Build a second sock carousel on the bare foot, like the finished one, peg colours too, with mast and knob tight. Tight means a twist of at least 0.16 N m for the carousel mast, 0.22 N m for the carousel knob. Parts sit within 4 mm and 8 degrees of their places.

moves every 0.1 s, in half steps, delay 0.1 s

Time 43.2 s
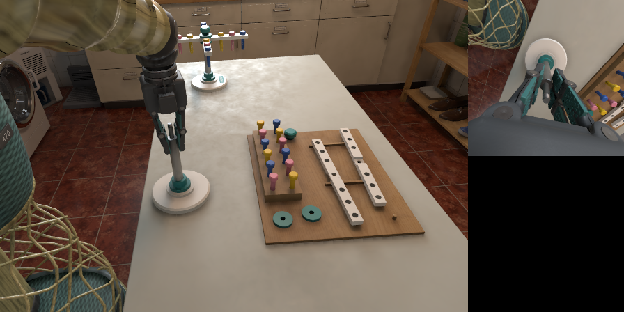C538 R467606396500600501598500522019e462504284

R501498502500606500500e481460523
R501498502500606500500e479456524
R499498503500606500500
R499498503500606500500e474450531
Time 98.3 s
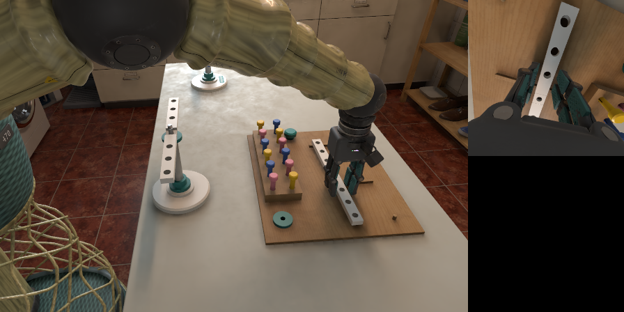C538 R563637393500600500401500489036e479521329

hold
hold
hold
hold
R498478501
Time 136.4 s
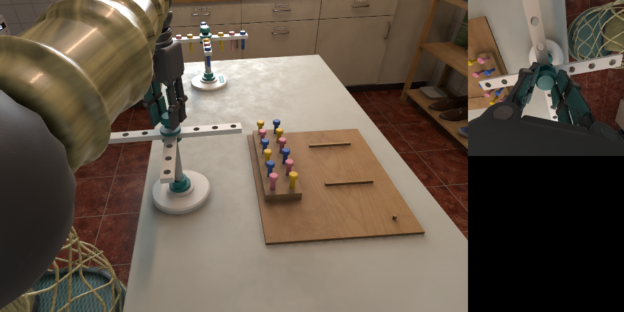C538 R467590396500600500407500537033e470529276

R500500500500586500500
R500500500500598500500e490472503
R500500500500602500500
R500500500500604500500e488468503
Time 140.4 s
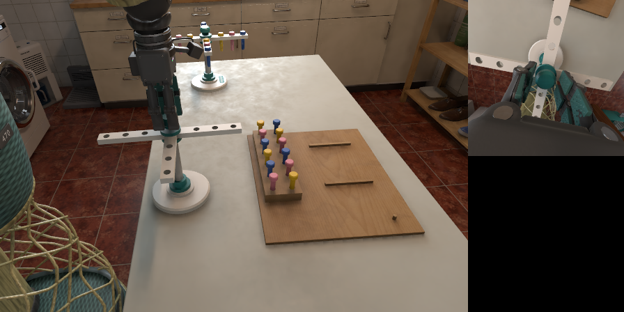C538 R467590396500600500523500403045e449485287

R499500503500392500500
R500500500500392500500e531554477
R500500500500392500500
R500502500500392500500e527550482
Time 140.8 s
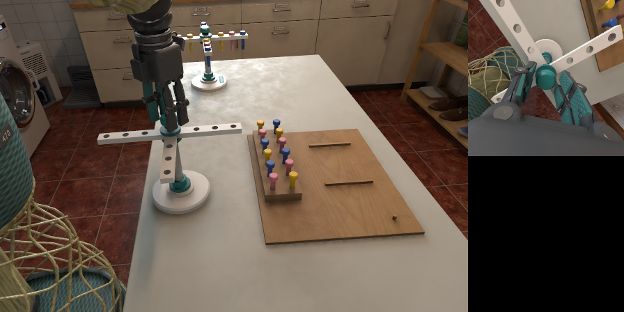C538 R467590396500600500587500452045e456497282

R498500501500394500500e526550485
R498500501498394501500e523546489
R500500500498396501500e520542491
R501500502500398500500e520542491
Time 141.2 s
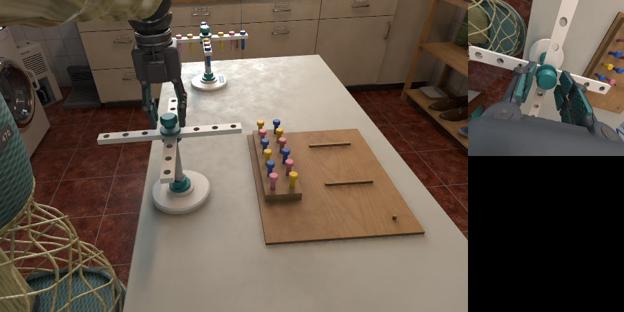C538 R467590396500600500598500520045e460505279

R501500502500398500500
R498502501500396500500e517538493
R498500501500396500500e517542493
R500500500500398500500
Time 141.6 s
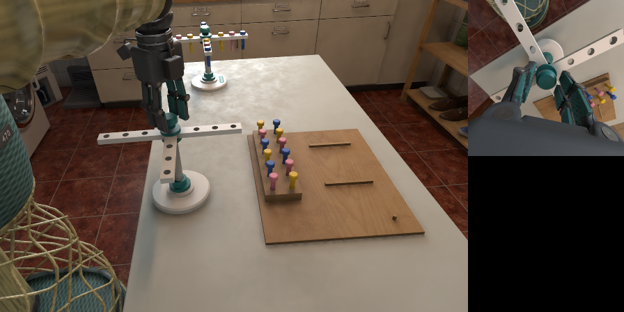C538 R467590396500600500546500589045e465516277

R500500500500396500500e515536494
R498500501500396500500
R500502500500396500500e512534497
R500502500500396500500e512538497
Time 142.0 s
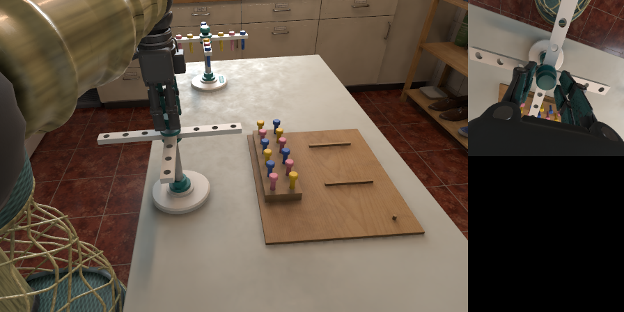C538 R467590396500600500470500595045e468523276

R500500500500398500500e512534500
R499498503500406500500e512530500
R498500501499418498460
R498500501500448500460
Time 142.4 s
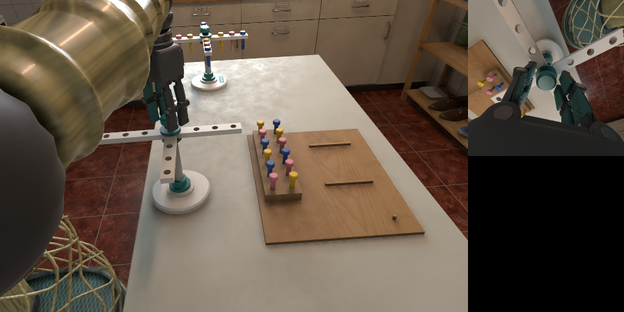C538 R467590396500600500418500557045e470529276

R498500501500482500460
R500500500500498500500
hold
hold
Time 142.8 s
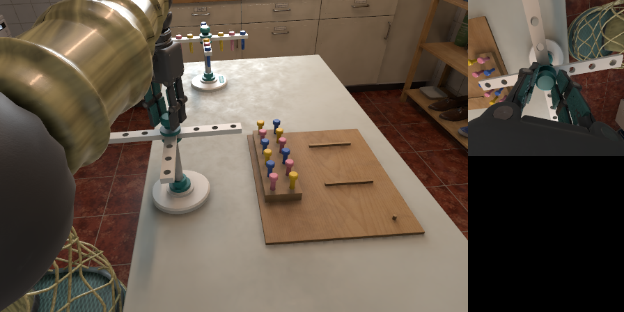C538 R467590396500600500407500536034e470530276

R500500500500532500500e499498503
R500500500500566500500
R500500500500586500500e492476502
R500500500500598500500
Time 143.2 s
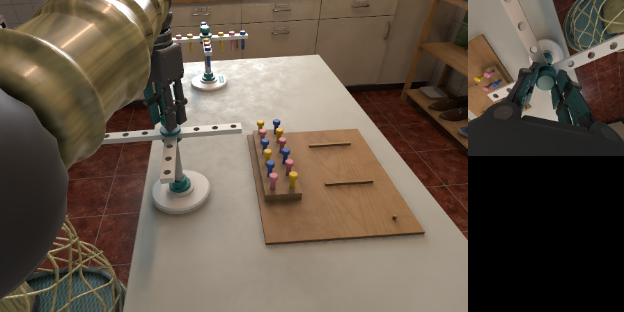C538 R467590396500600500424500564034e469528276

R500500500500602500500e489468502
R500500500500604500500
R500500500500604500500e488468503
R500500500500604500500
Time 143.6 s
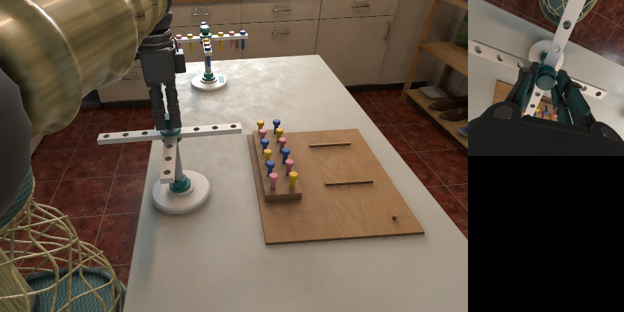C538 R466590396500600500500500600034e466519277

R502500499502604499500e485466502
R502500499502604499500
R501500497500604500500e484464505
R501500497500604500500e482464506
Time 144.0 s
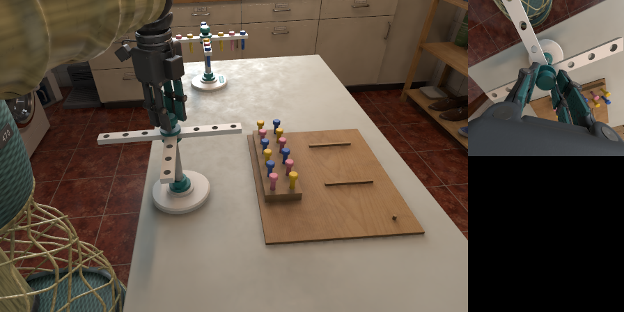C538 R467591396500600500564500577034e464513278

R501500497500604500500e482462508
R499500498499604498500e481458511
R499500498499604498500
R499500498500608500500e478456513
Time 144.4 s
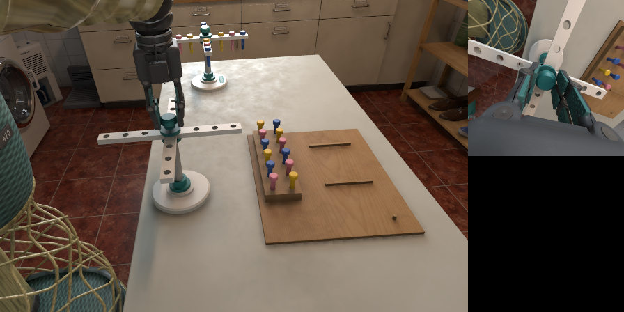C538 R467591397500600500600500499034e459502280

R499500498500608500500
R498500497500608500500e473450518
R498500497500608500500e472450519
R497500499500610500500e469448523
